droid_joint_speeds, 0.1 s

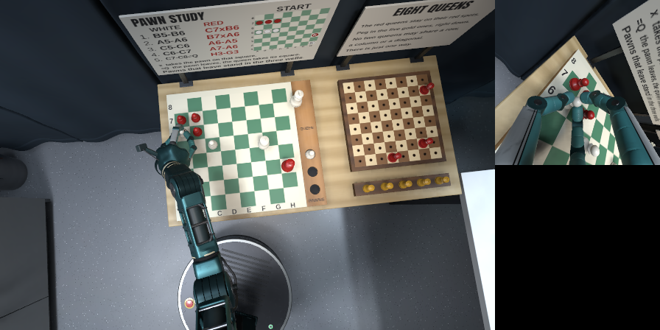R joints -32 19 78 25 -58 58, 577 307 38, 80 16 -58, 45 -80 40, 13, tips 0 -15 152, 12 7 151, -14 8 152. Torso joints 701. Base. Camera 419 56 1015, 12 3 -99, 26 -96 0

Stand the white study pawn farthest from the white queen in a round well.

[0.00, -0.24, 0.50, -0.06, -0.24, 0.13, 1.00, 0.000, 0.000, 0.000, 0.011, -0.005, 0.002, 0.000, 0.000, 0.000, 0.000, 0.000, 0.000, 0.00]
